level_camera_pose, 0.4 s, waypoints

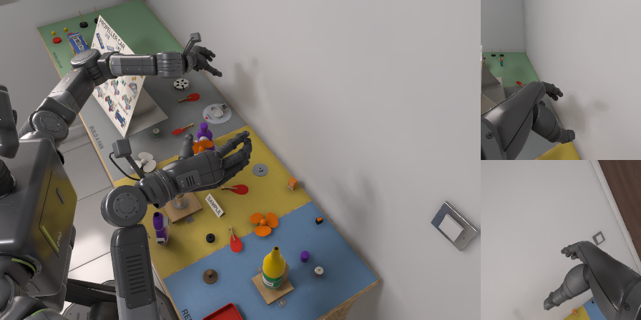R -46 593 548, 27 24 93, 95 -24 -22, 96, tips 15 -12 123, 21 106 124, 4 106 125, -13 107 122, -28 104 102. L -84 839 1100, 71 66 25, 32 1 -95, 76, tips 15 -2 124, 24 -94 126, 6 -93 125, -10 -41 66, -21 -39 60. Base. Camera 1168, 0 77 64, 100 0 0
R488648387527524593595476478096t500500500i500500500m500500500r500500500l500500500 L479710525571566525532501405076t500500500i500500500m500500500r500500500l500500500 B500500500

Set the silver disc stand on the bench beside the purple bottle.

R489648387 L476745540542589520545499411078t500502500i500501500
